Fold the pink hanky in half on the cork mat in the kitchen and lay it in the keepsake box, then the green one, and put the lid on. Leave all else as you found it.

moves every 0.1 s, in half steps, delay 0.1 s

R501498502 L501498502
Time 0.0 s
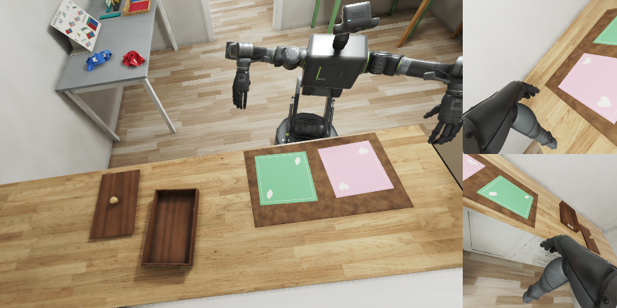C560 R498709453500600500479500402096t515488623i521606624m504606625r487607622l472604602e485703540 L672689377500600500521500598096t515512623i521394624m504394625r487393622l472396602e728686440

Lm500502500
Li498500500m500519499r500511501l500502501
Li496500500m500544485r500542494l502524507
Li495500500m501555462r502563467l506554496
Lm502541456r503551448l507561468
Li498500500m502517469r502523457l505539455
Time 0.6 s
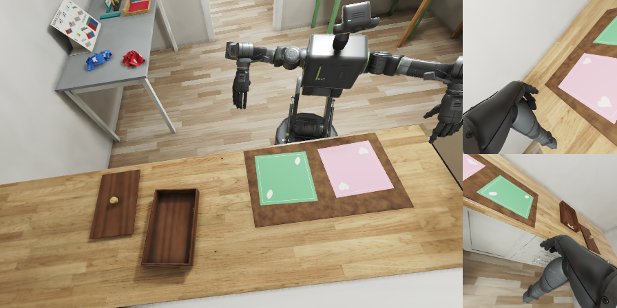C560 R498709453500600500479500402096t515488623i521606624m504606625r487607622l472604602e485703540 L672689377500600500521500598076t515512623i517395624m505448599r488450602l476438606e728686440

Ll501510465
Lm500501494l500499484
Lm500500496r500500498
Rm500498500 Lm500500497r500499496l501500497
Ri498500500m500481499r500489501l500498501 Lr500500498
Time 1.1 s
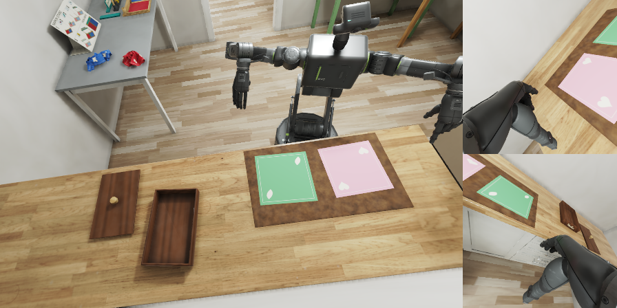C560 R498709453500600500479500402096t515488623i521606624m504606625r487607622l472604602e485703540 L672689377500600500521500598072t515512623i515395624m506456576r490460570l478461561e728686440

Ri496500500m500456485r500458494l502476507 Lr500500498
Ri495500500m502445462r502437467l506446496 Lr500500498
Rm502459456r503449447l507439468
Ri498500500m502482469r502477457l505461455
Rl501489465
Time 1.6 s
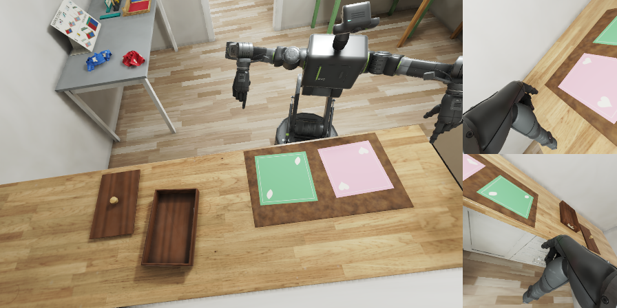C560 R498709453500600500479500402072t515488623i516604624m506545585r490540580l478541586e485703540 L672689377500600500521500598072t515512623i515394624m506456575r490460566l479461560e728686440

Rm500499494l500500486
Ri500499500m500500495r500501495l500501493
R521502484t500506501i500494501 L486508503t500494501i500505501
R554508457t500511501i500491501 L463524507t500489501i500511501
R581512435t500508501i500491501 L441538509t500492501i500508501
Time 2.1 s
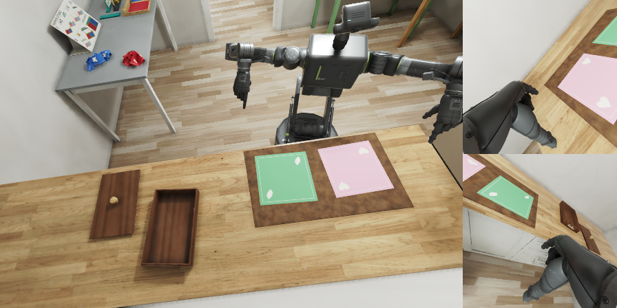C560 R500710451500600500479500402066t515491624i516601625m506543574r490540567l478539560e484704538 L670690378500600500521500598067t515509624i515398625m506456575r490460566l479461560e727686440

R589514426t500506500e496556340 L432544510t500494500i500506500
R589512426t500504501i500495501e507522371 L433542512t500496501i500505501m500500499
R591512429t500509501i500491501m500500498r500500498l501501499e514496389 L434540513t500492501i500509501m500500498r500500498l500500498
R592512431t500501500i499500500m500500501r501500500l501500500e518486401 L435538515t500499500i499500500m500501500r501500500l500500499
R589514430m500500501r500500501e522482408 L437540514m500500501r500500501l500500501
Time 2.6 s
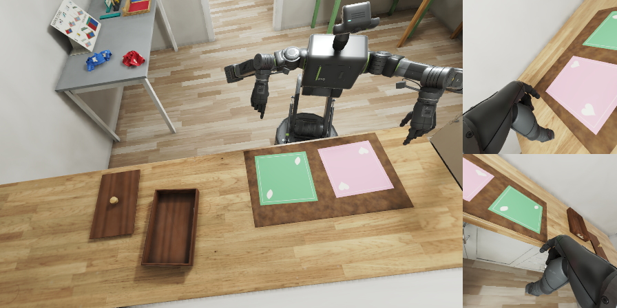C560 R521713434500600501479500402048t515503625i516589626m506543573r490540565l479539559e483713505 L654700380500600500521500598049t515497625i515411626m506456573r490460565l479461559e723688435

R588514428500498500500r500500501l500500501e527476412 L434540513500498500500m500500501r500500501l500500501
R587514429e534478413 L433540512i500499500
R588514431e540476414 L434538513
R589514430497500499500e546482413 L436540512
R588512428 L436540512
